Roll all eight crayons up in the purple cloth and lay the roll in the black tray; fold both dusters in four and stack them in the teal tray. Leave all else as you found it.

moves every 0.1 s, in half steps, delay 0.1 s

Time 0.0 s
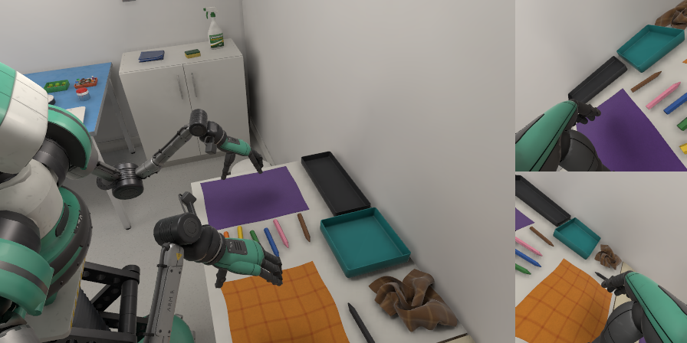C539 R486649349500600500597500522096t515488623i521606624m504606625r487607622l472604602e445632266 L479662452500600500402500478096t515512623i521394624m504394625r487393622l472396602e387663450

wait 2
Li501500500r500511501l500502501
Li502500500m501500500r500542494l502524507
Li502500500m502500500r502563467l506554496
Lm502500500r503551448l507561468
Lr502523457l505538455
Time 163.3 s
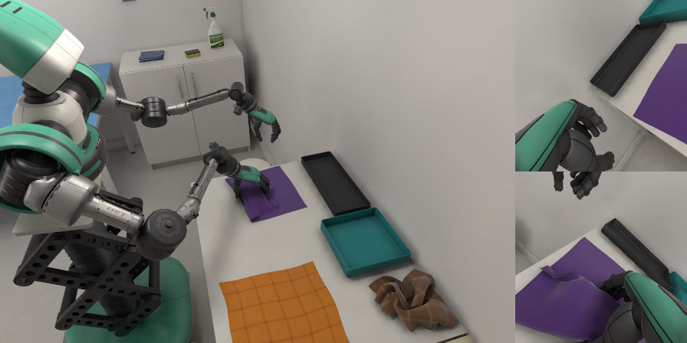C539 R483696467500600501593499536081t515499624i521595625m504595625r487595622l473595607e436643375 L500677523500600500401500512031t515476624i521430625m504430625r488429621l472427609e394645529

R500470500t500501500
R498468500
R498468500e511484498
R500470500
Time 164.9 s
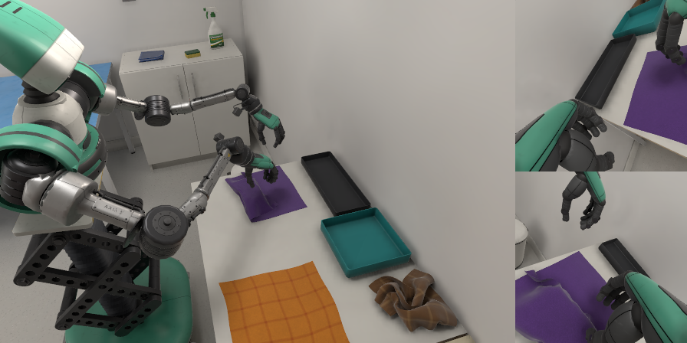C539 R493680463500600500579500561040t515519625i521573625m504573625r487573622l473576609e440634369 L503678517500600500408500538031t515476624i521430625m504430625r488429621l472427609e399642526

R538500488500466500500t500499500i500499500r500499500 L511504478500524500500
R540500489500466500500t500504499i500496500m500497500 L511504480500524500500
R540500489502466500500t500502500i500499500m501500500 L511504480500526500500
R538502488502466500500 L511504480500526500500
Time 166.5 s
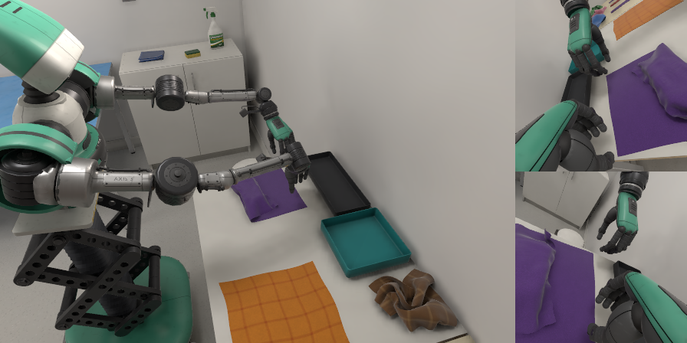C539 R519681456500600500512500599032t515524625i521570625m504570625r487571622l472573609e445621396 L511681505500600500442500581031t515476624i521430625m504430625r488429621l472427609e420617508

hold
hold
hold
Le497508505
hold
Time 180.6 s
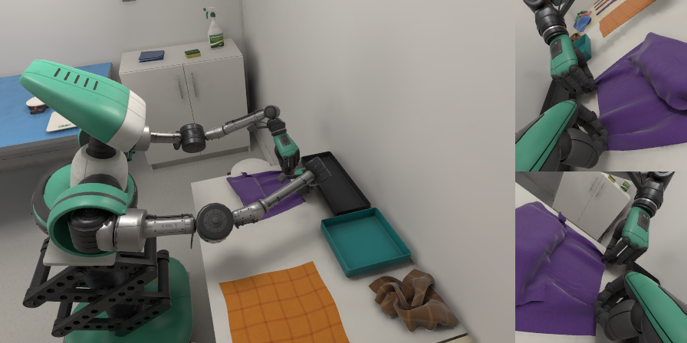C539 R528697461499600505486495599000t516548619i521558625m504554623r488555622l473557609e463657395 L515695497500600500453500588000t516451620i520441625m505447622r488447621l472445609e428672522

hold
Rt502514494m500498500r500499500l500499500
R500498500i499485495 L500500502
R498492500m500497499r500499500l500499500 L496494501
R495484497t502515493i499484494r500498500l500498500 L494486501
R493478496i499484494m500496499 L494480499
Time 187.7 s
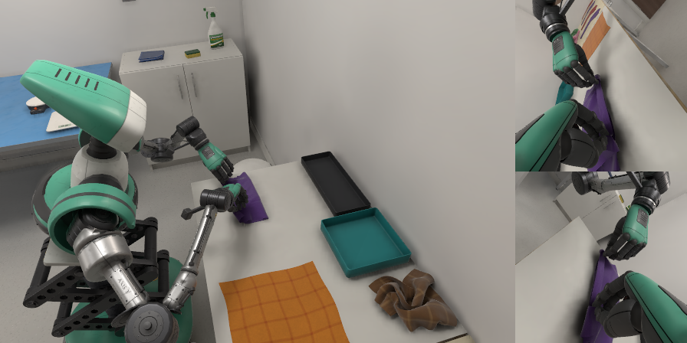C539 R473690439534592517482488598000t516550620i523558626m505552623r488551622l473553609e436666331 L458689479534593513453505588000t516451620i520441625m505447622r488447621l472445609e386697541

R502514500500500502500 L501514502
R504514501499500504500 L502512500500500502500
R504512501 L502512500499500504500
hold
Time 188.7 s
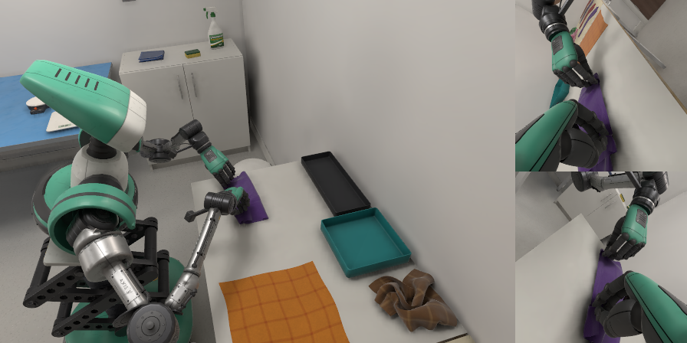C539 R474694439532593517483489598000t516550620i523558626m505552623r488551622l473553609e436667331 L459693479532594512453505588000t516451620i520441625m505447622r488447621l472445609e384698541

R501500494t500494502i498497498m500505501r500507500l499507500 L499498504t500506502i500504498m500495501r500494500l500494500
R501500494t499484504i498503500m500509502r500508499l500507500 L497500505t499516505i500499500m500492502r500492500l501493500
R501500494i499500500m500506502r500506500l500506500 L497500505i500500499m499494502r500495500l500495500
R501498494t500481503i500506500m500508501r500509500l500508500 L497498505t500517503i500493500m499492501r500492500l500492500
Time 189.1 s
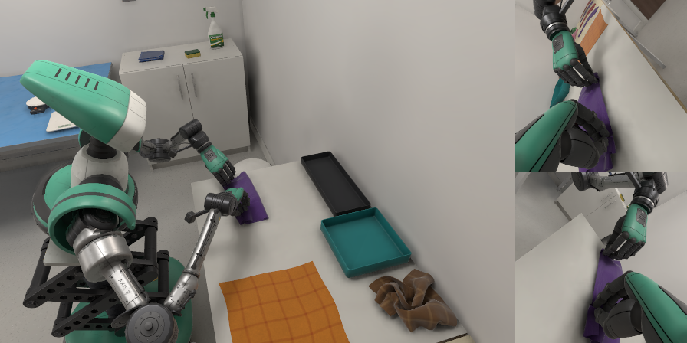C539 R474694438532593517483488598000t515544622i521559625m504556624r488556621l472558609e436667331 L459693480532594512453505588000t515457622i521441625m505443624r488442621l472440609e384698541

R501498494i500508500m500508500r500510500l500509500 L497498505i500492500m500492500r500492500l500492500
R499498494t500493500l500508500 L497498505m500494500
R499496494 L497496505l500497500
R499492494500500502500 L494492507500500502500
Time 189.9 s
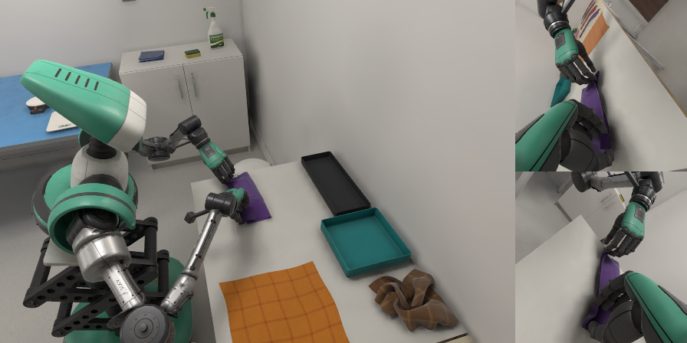C539 R474691436529594516483489598026t515526624i521567625m504567625r488568621l472570609e435665329 L457691483530595511453505588026t515474625i521433625m504433625r488432621l472430609e383697543

R511472490495500511500 L501472513495500513500
R511468490494500515500 L503468515495500513500
R513464489494500515500 L502466517495500513500
R516466485494500515500 L503466521494500515500
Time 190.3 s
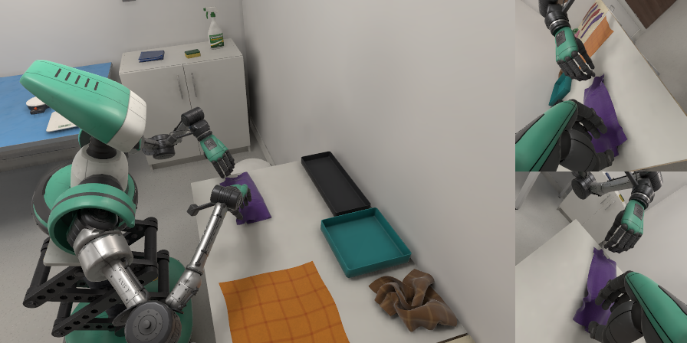C539 R476686433522597513484491598026t515526624i521567625m504567625r488568621l472570609e438664331 L457685485522597508452504588026t515474625i521433625m504433625r488432621l472430609e388694543

R518470484495500513500 L503470523494500515500e522474509
R523474481495500513500 L504474528495500513500e509466521
R526476477495500511500 L504478534497500512500e503468523
R528482476495500511500 L505482540497500512500e498470524
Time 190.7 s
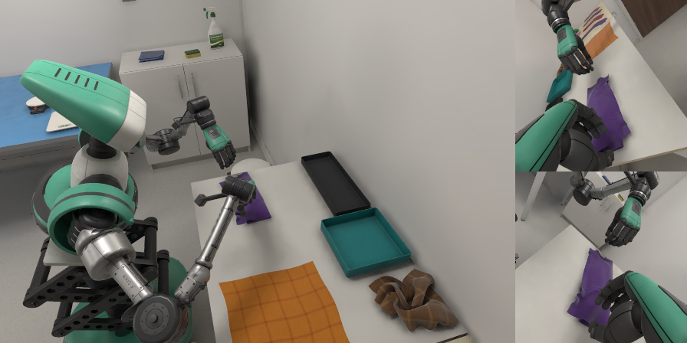C539 R479679429511599509484492599026t515526624i521567625m504567625r488568621l472570609e442662335 L457678490512599504452502588026t515474625i521433625m504433625r488432621l472430609e393688546

R531484474495500511500 L506484543495500511500e494468527
R533484473495500511500 L506484543495500511500e494470523
R531484472495502511500 L505486538495500511500e497472520
R518490484 L503490523e497482512
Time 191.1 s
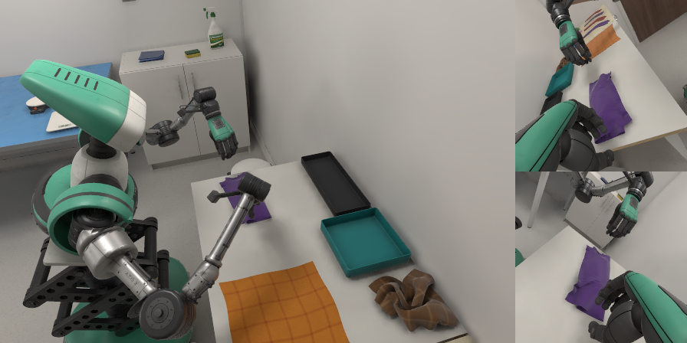C539 R486675424502600506485494599026t515526624i521567625m504567625r488568621l472570609e444661337 L458675499503600501452501588026t515474625i521433625m504433625r488432621l472430609e392682551

L502496509
hold
hold
hold
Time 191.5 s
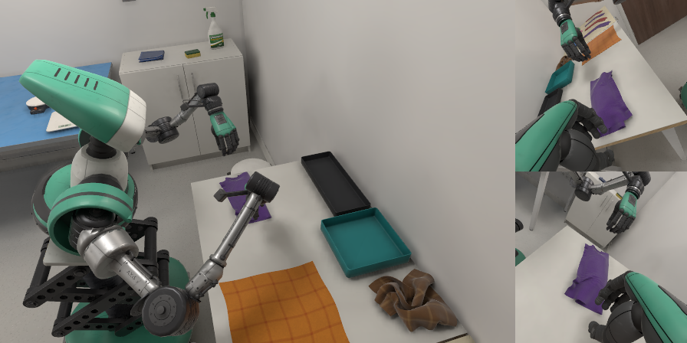C539 R488674422500600505486495599026t515526624i521567625m504567625r488568621l472570609e445661338 L458674502500600500452500588026t515474625i521433625m504433625r488432621l472430609e392679552

hold
R497500514498514500500t500494500i500506500m500506500r500506500l500506500 L499498512500488500500
R495502530498528500500t500488500i500511500m500512500r500511500l500512500 L498494526502476500500
R492502535498534500500t500484500i500516500m500516500r500514501l501514500 L498492533502470500500
R492502535498534501500t500482500i500517500m500517500r500516500l501514500 L499492531500470500500
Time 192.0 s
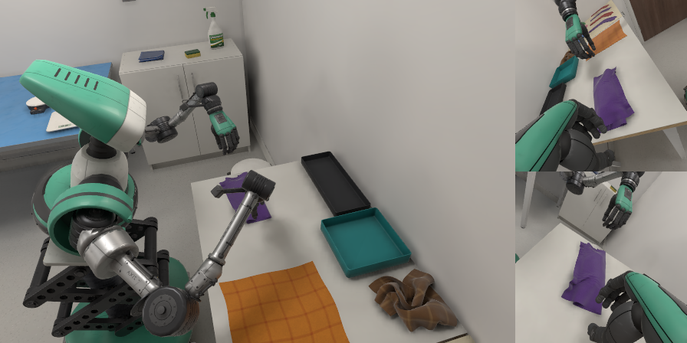C539 R488675425500600504496496600037t515521624i521573625m504573625r488574621l472576609e446661338 L458673505500600500444500583026t515474625i521433625m504433625r488432621l472430609e390679554

R494504535498534501500t500482500i500518500m500517500r500518500l501513498 L499494531500472500500
R494504535498534500500t500482500i500517500m500517500r500516499l500513496 L499494531500472500500
R492504535498534500500t500487500i500512500m500513500r500512500l500510496e508492508 L499494531500470500500
R492502535498534500500r500508500l499508496 L499492531500470500500
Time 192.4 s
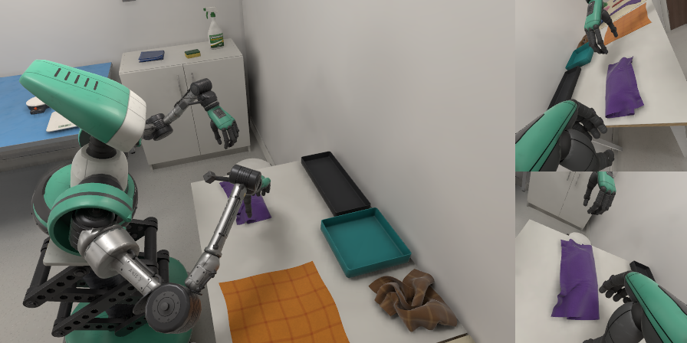C539 R486675431500600502519498598076t515502624i521593626m504592625r488593622l473592608e447660340 L458672511500600500429500571026t515474625i521433625m504433625r488432621l472430609e384677556

R492502535498534500500r500504500 L499492531500472498500
R492504535498534500500 L499494531500472498500
R494504535498534500500 L501494531502470500500
R493504537498534500500 L501494531502470500500
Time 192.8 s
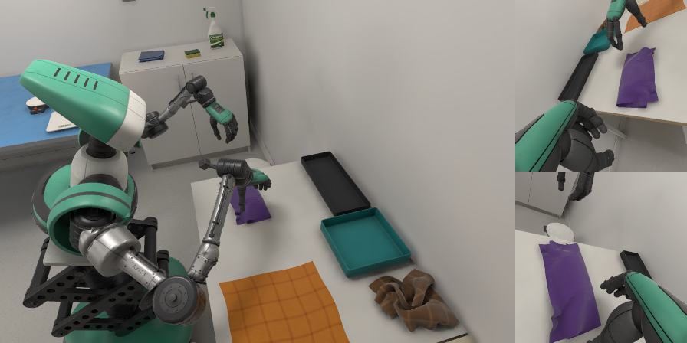C539 R485676440500600500547500588095t515492624i521602626m504602625r488603621l472601604e450659344 L458671519500600500414501551026t515474625i521433625m504433625r488432621l472430609e379675558

R493504537500534500500l500499501 L499492529500472500500
R491506537500532500500 L498494526500474500500
R491508537500530500500l500501500 L498496516500484500500
R493510539500530500500l500501500 L501498506
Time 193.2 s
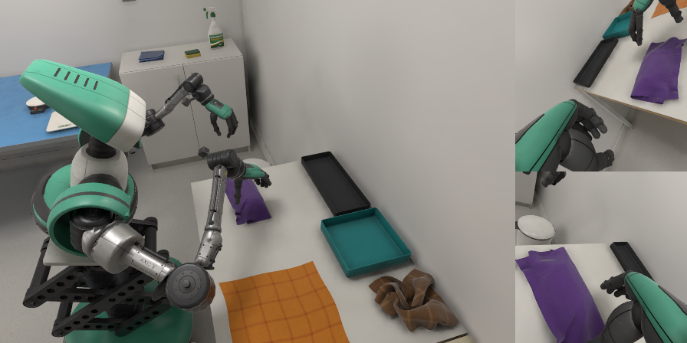C539 R483678448500600500567500574095t515492624i521602626m504602625r488603621l472601604e455660352 L458669525500600500405500531026t515474625i521433625m504433625r488432621l472430609e375673560

R493510539498530500500
R493510537498530500500
R493508537500530498500e519494552
R491510537500530498500
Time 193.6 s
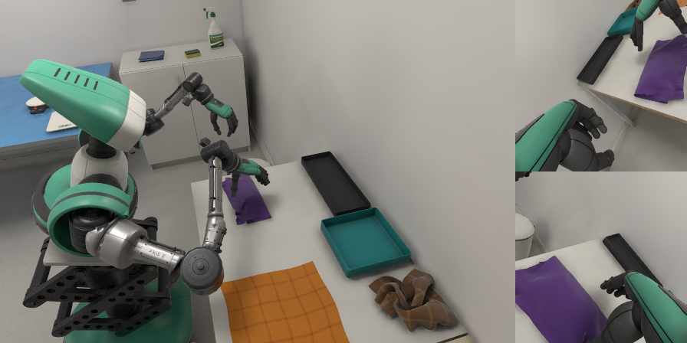C539 R482680457499600499583501556095t515492624i521602626m504602625r488603621l472602604e459660363 L458669526500600500404500529026t515474625i521433625m504433625r488432621l472430609e375673560

R492510535500530500500
R495512532500528500500
R495516521500518500500
R497520512
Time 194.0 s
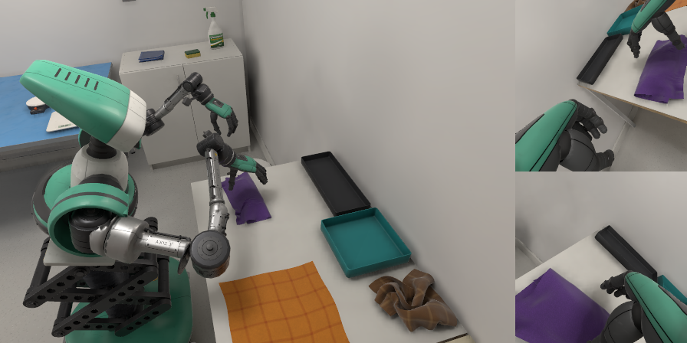C539 R481682464499600500592501539095t515492624i521602626m504602625r488603621l472602604e462660374 L458669526500600500404500529026t515474625i521433625m504433625r488432621l472430609e375673560

R499522504
R498524501
R498524500
R500522500
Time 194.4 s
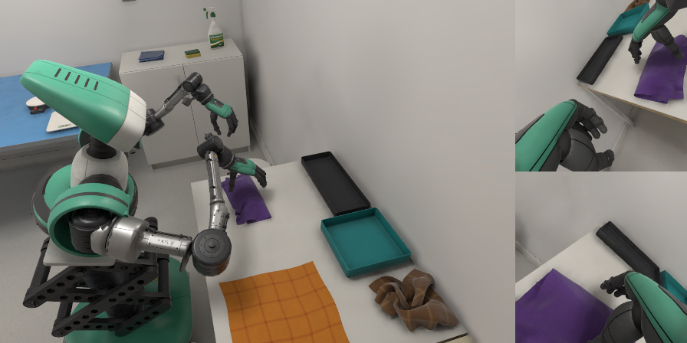C539 R480687466499600500594501534095t515492624i521602626m504602625r488603621l472602604e462662376 L458669526500600500404500529026t515474625i521433625m504433625r488432621l472430609e375673560

R500520500
R500518498
R500516498
R500516500
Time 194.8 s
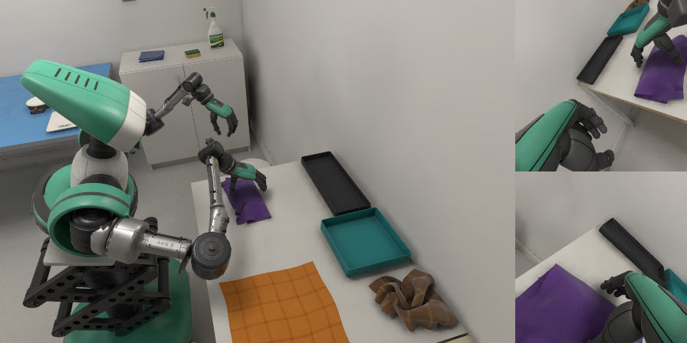C539 R480691466499600499594501534095t515492624i521602626m504602625r488603621l472602604e461665375 L458669526500600500404500529026t515474625i521433625m504433625r488432621l472430609e375673560

R500516500
R498514500
hold
R500502500
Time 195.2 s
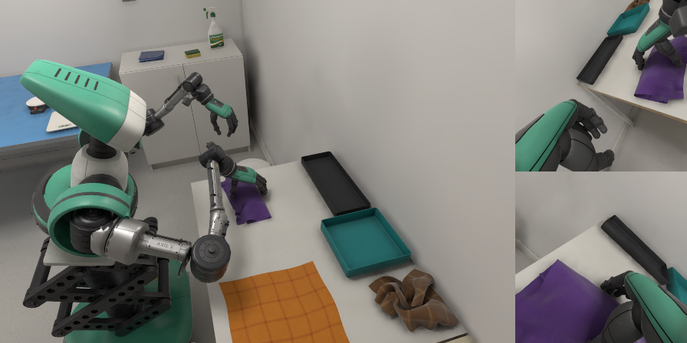C539 R480696466499600499594501534095t515492624i521602626m504602625r488603621l472602604e461666374 L458669526500600500404500529026t515474625i521433625m504433625r488432621l472430609e375673560

R500500500
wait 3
Rt500502500i500498500r500496500l500499501
Rt500509502i500497501m500498500r500495500l500496502
Rt500502500i500500499r500498500l500501500
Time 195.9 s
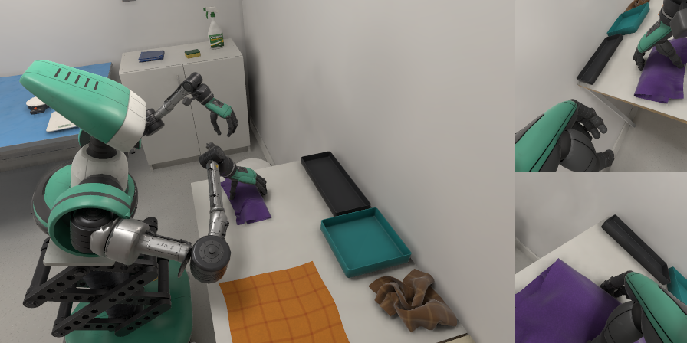C539 R480696466499600500594501534094t515492624i521601626m504602625r488602621l472602604e461667374 L458669526500600500404500529026t515474625i521433625m504433625r488432621l472430609e375673560

Rt500506501i500498500r500497500l500498501
Rt500513501i500492501m500497500l500499501
Rt500500499i500502499m500496500r500499500l500499501
hold
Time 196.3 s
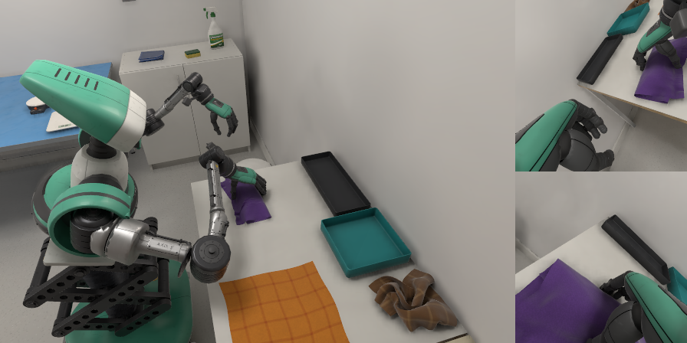C539 R480696466500600500594501534082t515501626i521595627m504600625r488597621l472598606e461666374 L458669526500600500404500529026t515474625i521433625m504433625r488432621l472430609e375673560

hold
hold
hold
hold
Rt501513501i500503499m500497500r500497500l500499500
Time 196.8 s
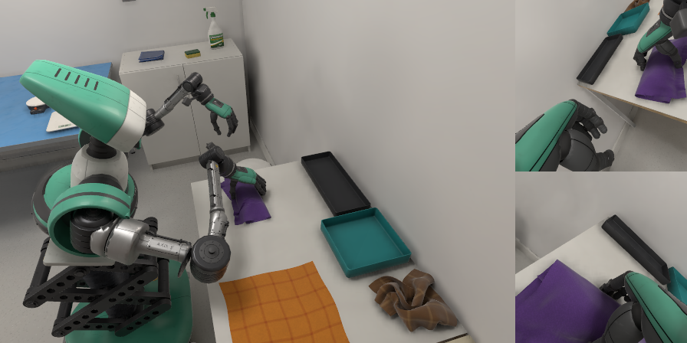C539 R480696466499600500594501534084t515497624i521595627m504597625r488598621l472596607e461666374 L458669526500600500404500529026t515474625i521433625m504433625r488432621l472430609e375673560

Rt501523501i500498501m500494500
Rt501524500i500496501m500494500
Rt501521499i500493501m500493500r500497500l499501500
Rt500516499i500494501
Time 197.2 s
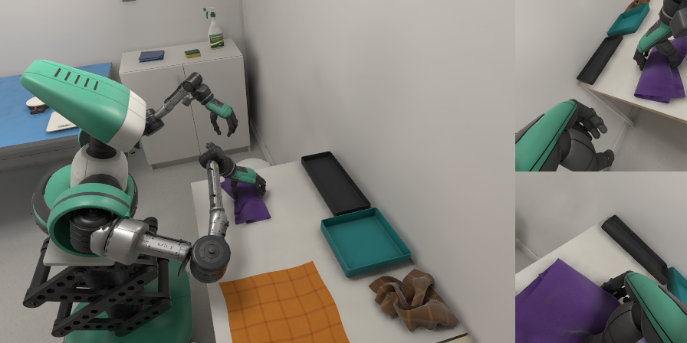C539 R480696466499600500594501534073t516508625i521596627m504595625r488595621l473592608e461666374 L458669526500600500404500529026t515474625i521433625m504433625r488432621l472430609e375673560

Rt501522497i500488501m500490500r500496500l499500500
Rt500518497i500490500r500496500
Rt501528494i500484500m500488499r500495501
Rm500487499l500498501
